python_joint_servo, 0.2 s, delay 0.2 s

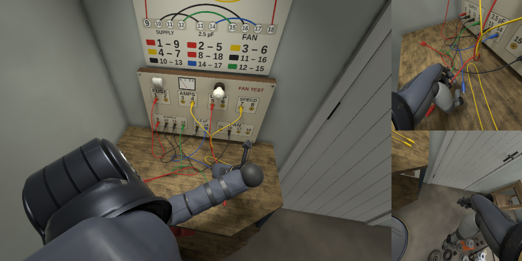R joints -9 4 -6 139 0 -101 1, 361 -193 160, -14 -6 -99, 98 10 -14, 96, tips 15 -12 123, 21 106 124, 4 106 125, -13 107 122, -28 104 102. L joints 6 8 -19 101 -29 -112 144, 455 283 69, 46 15 -87, 55 -82 15, 7, tips 18 -31 107, 18 -63 108, 6 -44 74, -10 -41 65, -22 -39 59. Torso joints 815. Base. Head 49 46. Camera 103 61 728, 46 53 -72, 76 -65 0
right.servo_j([-0.162, 0.067, -0.106, 2.427, 0.002, -1.756, 0.010])
right.gripper.move(0.096)
right.move_thumb(0.015, -0.012, 0.123)
right.move_index(0.021, 0.106, 0.124)
right.move_middle(0.004, 0.106, 0.125)
right.move_ring(-0.013, 0.107, 0.122)
right.move_little(-0.028, 0.104, 0.102)
left.servo_j([0.112, 0.141, -0.333, 1.760, -0.509, -1.950, 2.506])
left.gripper.move(0.007)
left.move_thumb(0.018, -0.031, 0.107)
left.move_index(0.018, -0.063, 0.108)
left.move_middle(0.006, -0.044, 0.074)
left.move_ring(-0.010, -0.041, 0.065)
left.move_little(-0.022, -0.039, 0.059)
torso.move(0.815)
base.move(0.000, 0.000, 0.000)
head.move(0.860, 0.799)

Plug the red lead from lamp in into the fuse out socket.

right.servo_j([-0.160, 0.067, -0.106, 2.428, 0.002, -1.759, 0.010])
left.servo_j([0.000, 0.339, -0.433, 2.000, -0.387, -1.796, 2.261])
left.move_thumb(0.017, -0.031, 0.106)
left.move_little(-0.022, -0.039, 0.060)
head.move(0.857, 0.798)
